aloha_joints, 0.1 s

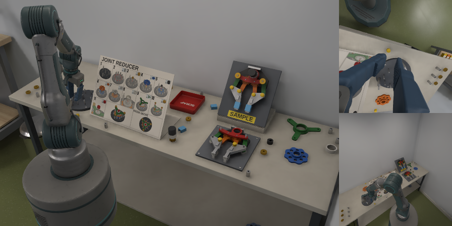R joints -45 7 131 19 36 19, 281 316 975, -4 23 -97, -20 95 23, 24. Torso joints 143. Base. Camera -472 -1033 1911, 59 56 -59, 66 -75 -5
[-0.783, 0.116, 2.288, 0.328, 0.630, 0.324, 0.27, 0.143, 0.000, 0.000, 0.000]

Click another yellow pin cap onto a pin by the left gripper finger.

[-0.792, 0.208, 2.327, 0.430, 0.500, 0.220, 0.27, 0.143, 0.000, 0.000, 0.000]
